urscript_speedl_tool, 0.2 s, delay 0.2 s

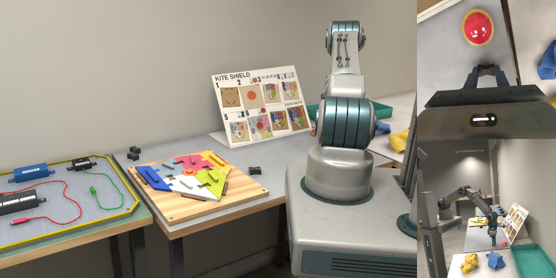R 483 545 1393, -1 100 0, 97 0 23, 37. Base. Camera 569, -1 37 93, 100 1 0

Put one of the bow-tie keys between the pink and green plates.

speedl(in_tool([-0.035, -0.113, -0.096, 0.00, 0.01, 0.26]), a=5)
rq_move(255)
set_base([0.000, 0.000, 0.00])
